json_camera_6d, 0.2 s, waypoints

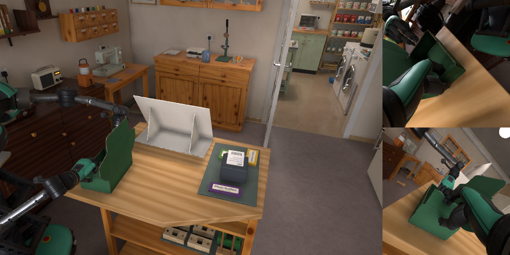R -414 190 1056, 16 44 88, 18 -89 41, 42, tips 15 19 124, 24 76 126, 6 75 125, -10 40 66, -21 39 60. L -369 134 1260, 11 81 57, 36 -57 74, 4, tips 15 -44 123, 24 -65 125, 6 -62 123, -10 -44 55, -22 -42 51. Base. Camera 791, 3 -87 -49
{"right": {"position": [-0.414, 0.190, 1.056], "rotation": [-0.970, -0.092, 0.227, 0.181, -0.892, 0.414], "gripper": 0.042, "thumb": [0.015, 0.019, 0.124], "index": [0.024, 0.076, 0.126], "middle": [0.006, 0.075, 0.125], "ring": [-0.010, 0.040, 0.066], "little": [-0.021, 0.039, 0.060]}, "left": {"position": [-0.369, 0.134, 1.260], "rotation": [-0.928, -0.123, 0.352, 0.356, -0.570, 0.740], "gripper": 0.004, "thumb": [0.015, -0.044, 0.123], "index": [0.024, -0.065, 0.125], "middle": [0.006, -0.062, 0.123], "ring": [-0.010, -0.044, 0.055], "little": [-0.022, -0.042, 0.051]}, "base": [0.000, 0.000, 0.000]}

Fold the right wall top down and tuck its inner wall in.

{"right": {"position": [-0.411, 0.196, 1.064], "rotation": [-0.971, -0.091, 0.222, 0.189, -0.859, 0.476], "gripper": 0.042, "thumb": [0.016, 0.019, 0.124], "index": [0.024, 0.078, 0.126], "middle": [0.006, 0.074, 0.126], "ring": [-0.010, 0.040, 0.066], "little": [-0.021, 0.039, 0.059]}, "left": {"position": [-0.370, 0.140, 1.266], "rotation": [-0.929, -0.131, 0.347, 0.357, -0.571, 0.740], "gripper": 0.000, "thumb": [0.016, -0.066, 0.113], "index": [0.022, -0.055, 0.122], "middle": [0.006, -0.053, 0.119], "ring": [-0.010, -0.043, 0.056], "little": [-0.021, -0.042, 0.051]}, "base": [0.000, 0.000, 0.000]}
